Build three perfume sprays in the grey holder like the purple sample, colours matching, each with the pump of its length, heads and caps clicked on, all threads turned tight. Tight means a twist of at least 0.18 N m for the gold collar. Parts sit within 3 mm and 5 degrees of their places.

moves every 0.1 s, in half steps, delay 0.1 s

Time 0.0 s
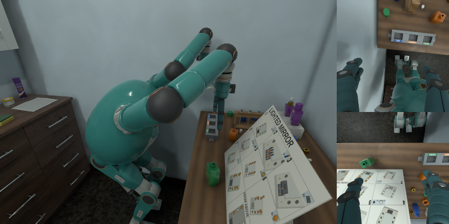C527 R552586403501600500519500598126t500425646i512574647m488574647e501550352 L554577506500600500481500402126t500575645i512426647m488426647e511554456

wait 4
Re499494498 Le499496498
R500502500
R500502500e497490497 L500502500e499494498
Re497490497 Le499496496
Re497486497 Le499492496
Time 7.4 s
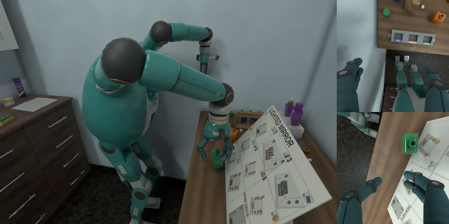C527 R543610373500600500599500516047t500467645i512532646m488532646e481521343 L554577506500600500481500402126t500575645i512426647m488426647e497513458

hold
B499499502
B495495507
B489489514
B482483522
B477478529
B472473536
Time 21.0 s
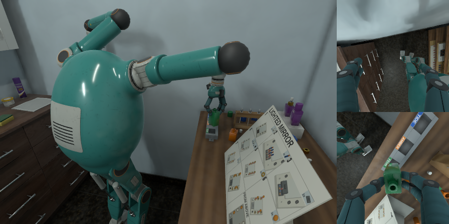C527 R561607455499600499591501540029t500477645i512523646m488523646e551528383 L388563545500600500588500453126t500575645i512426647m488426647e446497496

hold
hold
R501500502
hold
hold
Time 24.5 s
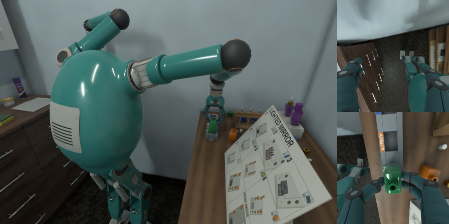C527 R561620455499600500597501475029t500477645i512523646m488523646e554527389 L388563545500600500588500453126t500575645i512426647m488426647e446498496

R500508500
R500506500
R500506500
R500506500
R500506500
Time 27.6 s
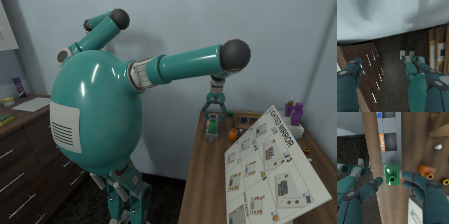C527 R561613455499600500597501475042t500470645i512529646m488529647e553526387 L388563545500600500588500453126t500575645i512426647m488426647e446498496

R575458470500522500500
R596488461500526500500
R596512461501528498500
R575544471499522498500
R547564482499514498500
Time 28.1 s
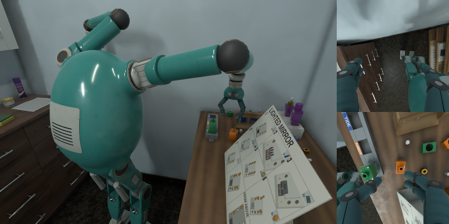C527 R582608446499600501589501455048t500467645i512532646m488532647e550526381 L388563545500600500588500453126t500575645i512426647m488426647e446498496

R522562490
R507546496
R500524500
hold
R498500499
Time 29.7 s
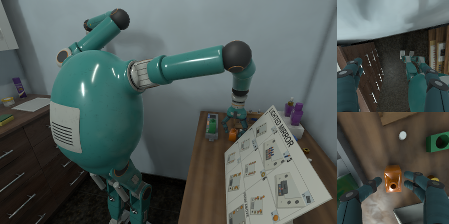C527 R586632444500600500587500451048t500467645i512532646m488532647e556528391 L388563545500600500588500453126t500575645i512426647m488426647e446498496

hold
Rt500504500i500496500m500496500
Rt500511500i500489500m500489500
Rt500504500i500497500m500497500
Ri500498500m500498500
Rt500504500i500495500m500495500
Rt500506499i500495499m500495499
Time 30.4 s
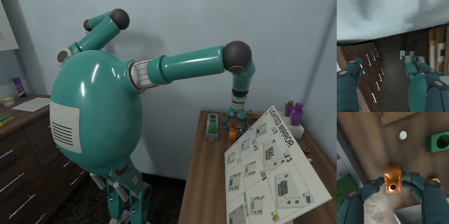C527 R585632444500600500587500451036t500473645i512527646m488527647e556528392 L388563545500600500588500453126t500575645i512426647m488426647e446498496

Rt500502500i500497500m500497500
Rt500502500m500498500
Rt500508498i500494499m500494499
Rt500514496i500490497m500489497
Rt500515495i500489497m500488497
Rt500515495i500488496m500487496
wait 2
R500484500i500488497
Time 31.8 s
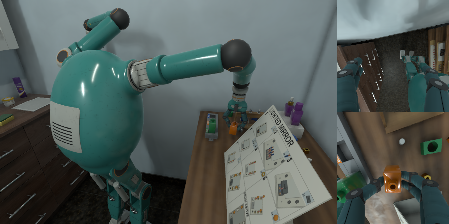C527 R586621447500600500588500453029t500477645i512523646m488523647e554527389 L388563545500600500588500453126t500575645i512426647m488426647e446498496

R486474600499482502500
R462484595500478500500e518494568
R433488574501478498500
R414490552502482499500
R418514531500486500500
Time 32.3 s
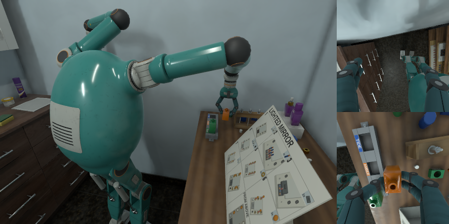C527 R579614470500600500595500469029t500477645i512523646m488523647e560526404 L388563545500600500588500453126t500575645i512426647m488426647e446498496

R438536520499490502500t500514496i500489497m500489497
R466544511499494502500
R489538503
R498522499
R501508498t500513495i500490497
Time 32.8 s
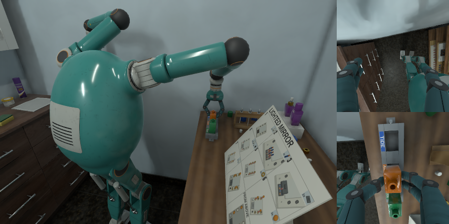C527 R566621476500600500597500477029t500477645i512523646m488523647e562527410 L388563545500600500588500453126t500575645i512426647m488426647e446498496

Rt500512496m500490497
hold
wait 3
R500500500
R501504498502500501500
R502508499
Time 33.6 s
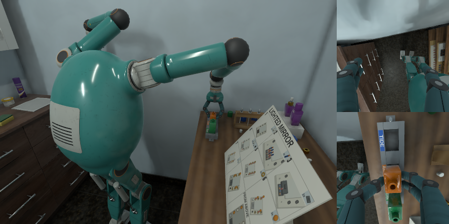C527 R566622475500600500597500476029t500477645i512523646m488523647e562527410 L388563545500600500588500453126t500575645i512426647m488426647e446498496

R501510498
R501512498
R500510500
R500510500
R500510500502502499500
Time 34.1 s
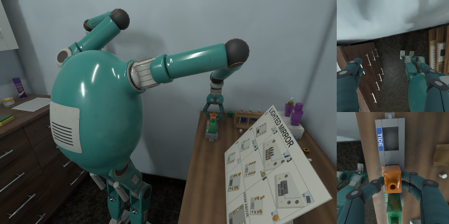C527 R566625475500600501597500476029t500477645i512523646m488523647e562528411 L388563545500600500588500453126t500575645i512426647m488426647e446498496

R500510500
R500510500500500500500
R500510500
R500510500
R500508500
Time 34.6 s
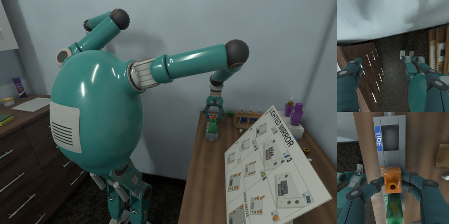C527 R566628475500600501597500476029t500477645i512523646m488523647e562529411 L388563545500600500588500453126t500575645i512426647m488426647e446498496

R500508500
R500506500
R500506500
R500506500
R500506500
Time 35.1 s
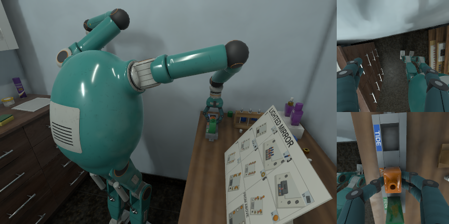C527 R566630475500600501597500476029t500477645i512523646m488523647e563529412 L388563545500600500588500453126t500575645i512426647m488426647e446498496

hold
R500500500
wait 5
Rt500508498i500494499m500494499
Rt500501500i500499500m500499500
Rt500499500i500501500m500501500
Rt500497500i500502500m500502500
Rt500497500i500504500m500503500
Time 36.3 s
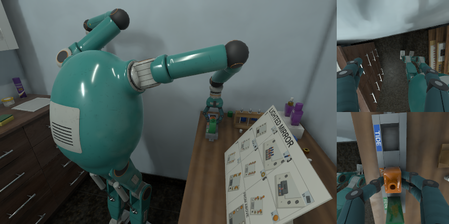C527 R566630475500600501597500476032t500475646i512524647m488524647e563529412 L388563545500600500588500453126t500575645i512426647m488426647e446498496

Rt500495500i500505500m500505500
hold
hold
hold
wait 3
R500482500
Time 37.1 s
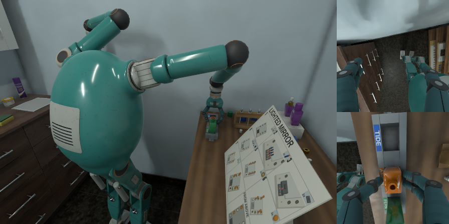C527 R566630475500600501597500476042t500470646i512529647m488529647e563529413 L388563545500600500588500453126t500575645i512426647m488426647e446498496

R500460500
R502432499500496500500
R509416496500488500500t500505500i500495500m500495500
R531424486502458499500t500506500
R555446476503426497500i500495500m500494500
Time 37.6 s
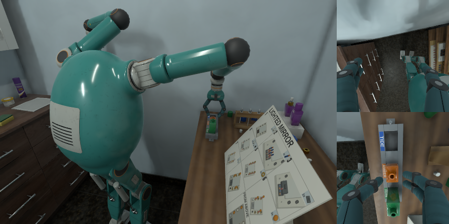C527 R567617475500600502598500480041t500470646i512529647m488529647e561527406 L388563545500600500588500453126t500575645i512426647m488426647e446498496

R566470471503408497500t500505500i500495500m500495500
R569484470503402497500t500505499i500496499m500496499
R571490470504400495500t500502500i500497500m500497500
R571490468504400493500m500499500
R571490470504400493500
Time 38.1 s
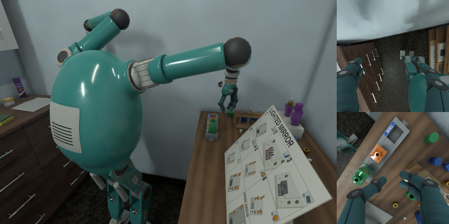C527 R583609467501600505583496556026t500478645i512522646m488522646e558526397 L388563545500600500588500453126t500575645i512426647m488426647e446498496

R571490470505400491500
R571490470503400488500
R570490468503402488500
R566490471503408490500
R559492475501416490500
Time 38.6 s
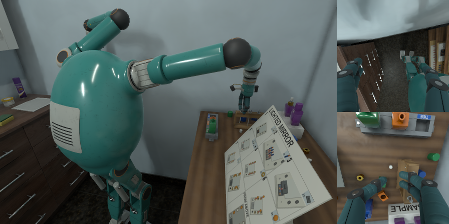C527 R602606459502599510507490599026t500478646i512521647m488521647e557526395 L388563545500600500588500453126t500575645i512426647m488426647e446498496

R545494482501434490500
R530496488502456492500
R516498494501478496500
hold
hold
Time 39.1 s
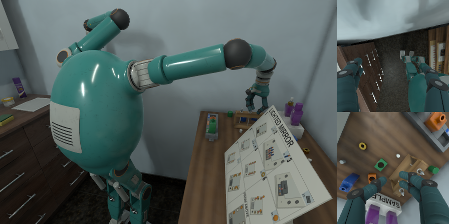C527 R613604454503599513456490589026t500478646i512521647m488521647e558527397 L388563545500600500588500453126t500575645i512426647m488426647e446498496

hold
R503500505501488498500
R508500509499474498500
R514500516497456495500
R518500524498442493500
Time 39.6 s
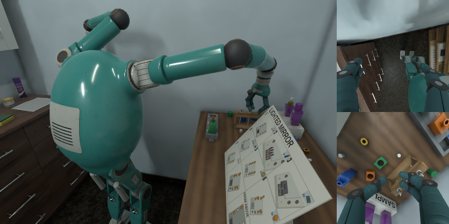C527 R614604455503599512445491583026t500478646i512521647m488521647e559527398 L388563545500600500588500453126t500575645i512426647m488426647e446498496

R521500527498436491500
R520500524498438491500
R515500519500450494500
R511500513499466496500
R507500506501482498500
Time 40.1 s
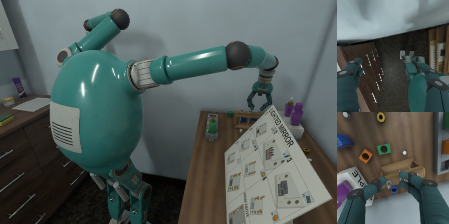C527 R619604461503599513411497545026t500478646i512521647m488521647e561530406 L388563545500600500588500453126t500575645i512426647m488426647e446498496

R501500502501494498500
hold
hold
hold
R496500493499514502500
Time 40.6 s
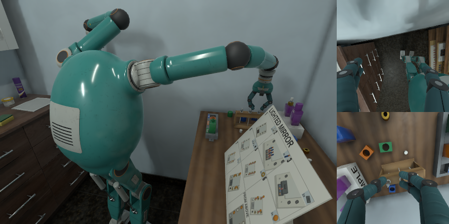C527 R619604462503599513408498540026t500478646i512521647m488521647e562530407 L388563545500600500588500453126t500575645i512426647m488426647e446498496

R488500482500532506500
R479500473502550509500
R474500468501560511500
R477500471502554509500
R483500479500540506500
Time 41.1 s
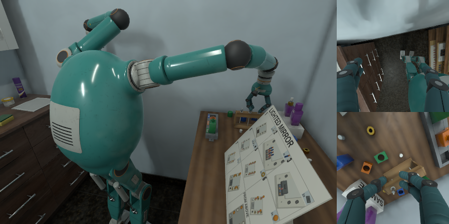C527 R615604456502599513430492571026t500478646i512521647m488521647e560528401 L388563545500600500588500453126t500575645i512426647m488426647e446498496

R491500489501522504500
hold
hold
hold
R502498509499510502500
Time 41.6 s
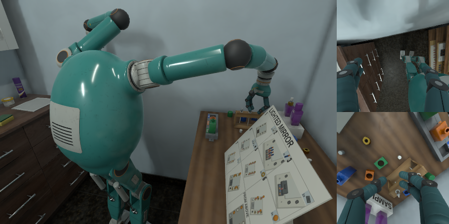C527 R613604454501599513441490580026t500478646i512521647m488521647e558527397 L388563545500600500588500453126t500575645i512426647m488426647e446498496

R503494518499526504500
R506490531501542504500
R507488541501558504500
R509484550500572506500e509500540
R509484555500578508500e512500547
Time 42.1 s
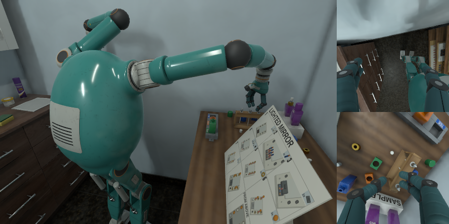C527 R614602461502599513474488596026t500478646i512521647m488521647e560528402 L388563545500600500588500453126t500575645i512426647m488426647e446498496

R508494552502572509500e510504545
R507512540502560507500e509506536
R504526522501534502500e506506523
R502528507500512500500
R500520500
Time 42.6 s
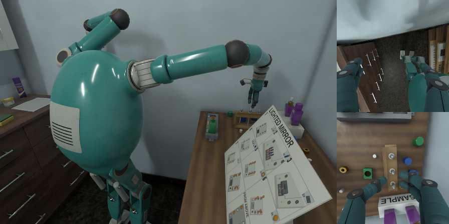C527 R616604471503599513524487596026t500478646i512521647m488521647e562529412 L388563545500600500588500453126t500575645i512426647m488426647e446498496

hold
hold
hold
hold
R498510499
R498520501
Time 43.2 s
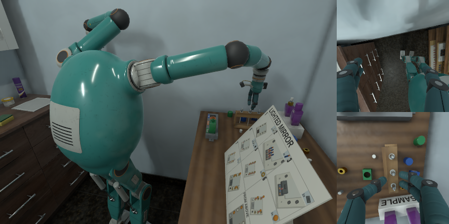C527 R616606471503599513524487596026t500478646i512521647m488521647e563530412 L388563545500600500588500453126t500575645i512426647m488426647e446498496

R498530501
R500532500
R500528500
R500520500
R500510500
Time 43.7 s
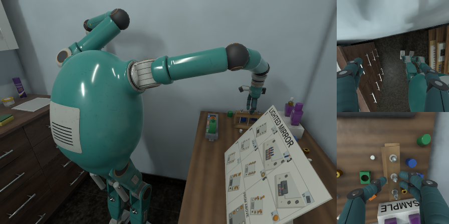C527 R616613471503599513524487596026t500478646i512521647m488521647e563532413 L388563545500600500588500453126t500575645i512426647m488426647e446498496

hold
hold
Rt500505500i500495500m500495500
hold
Rt500506500i500495500m500495500
Rt500506500i500495500m500495500
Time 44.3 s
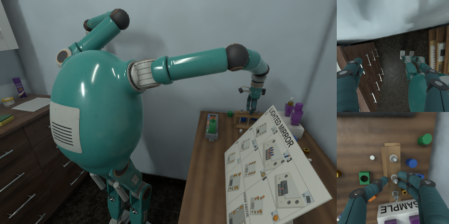C527 R616614471503599513524487596019t500482646i512517647m488518647e563532414 L388563545500600500588500453126t500575645i512426647m488426647e446498496

Rt500505500i500495500m500495500
Rt500505500i500495500m500495500
Rt500506500i500494500m500495500
Rt500505500i500495500m500495500
Rt500506500i500494500m500495500
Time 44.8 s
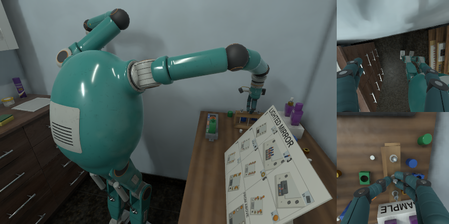C527 R616614471503599513524487596004t500489646i512511647m488511647e563532414 L388563545500600500588500453126t500575645i512426647m488426647e446498496

Rt500500499i500494500m500494500
Rt500503499i500498499m500498499
Rt500506497i500496498m500496498
hold
Ri500497498
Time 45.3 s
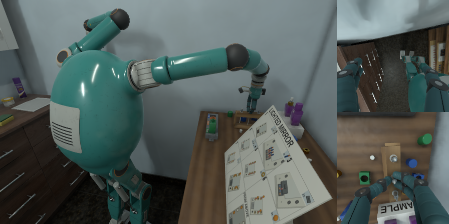C527 R616614471503599513524487596002t500490646i512508647m488509647e563532414 L388563545500600500588500453126t500575645i512426647m488426647e446498496

hold
hold
R500482500
R500460500
R500430500
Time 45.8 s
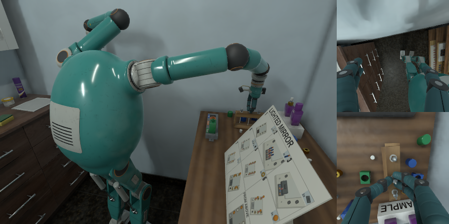C527 R616611471503599513524487596000t500491646i512508646m488509647e563532413 L388563545500600500588500453126t500575645i512426647m488426647e446498496

R498408499
R496392499
R488390497
R458408486
R422436474
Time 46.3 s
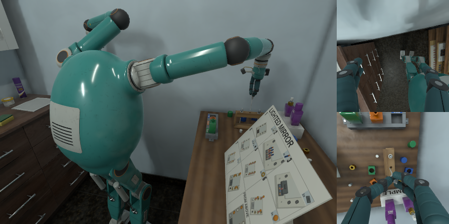C527 R614585471503599513524486596000t500492645i512507646m488509647e561526409 L388563545500600500588500453126t500575645i512426647m488426647e446498496

R398462465
R389480460
R386490461
R386492461e465512426
R384492461
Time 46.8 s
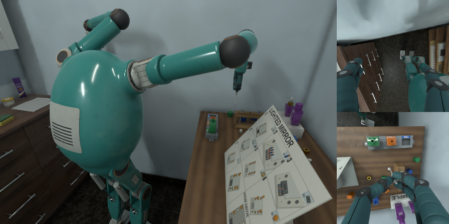C527 R586577461504599513524487596000t500492645i512507646m488509647e553524388 L388563545500600500588500453126t500575645i512426647m488426647e446498496

R388498462
R407526467
R432552476
R462558487
R487546496
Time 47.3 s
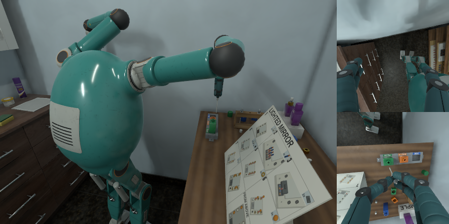C527 R562583453504599513524487596000t500492645i512507646m488509647e544527373 L388563545500600500588500453126t500575645i512426647m488426647e446498496

R498528499
hold
hold
hold
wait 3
R498502499502500501500e501508498
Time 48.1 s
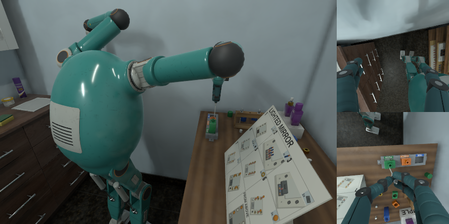C527 R562588453503599513524487596000t500492645i512507646m488509647e543527373 L388563545500600500588500453126t500575645i512426647m488426647e446498496

R496504499504500499500
R494508498507500498500m500495498
R492510498509500498500
R494510498
R498512499
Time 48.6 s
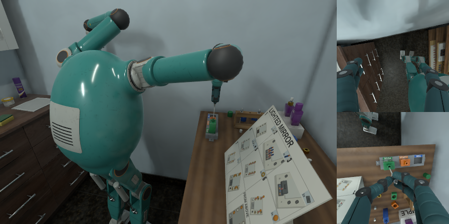C527 R560590453504598517524482596000t500492645i512507646m488509647e541528370 L388563545500600500588500453126t500575645i512426647m488426647e446498496

R500512500502500501500
R500512500
R500512500
R500512500
R500510500
